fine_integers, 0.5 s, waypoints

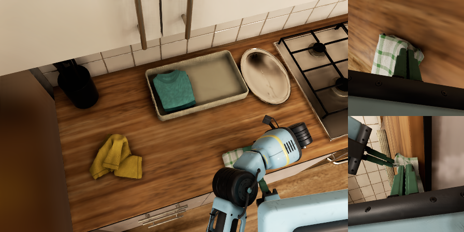R 453 16 931, 93 13 -33, -30 -19 -93, 2. L 565 55 947, 3 61 -79, 36 -74 -56, 2. Base. Camera 248 348 1944, 42 -1 -91, -2 -100 1
45277,1597,93075,-16453,12317,-10348,215,56510,5454,94688,-24524,-4471,-2005,205,0,0,0

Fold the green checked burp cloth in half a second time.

45580,1598,92938,-16463,12316,-10350,0,56703,4895,94555,-24520,-4467,-2006,0,40,10,3
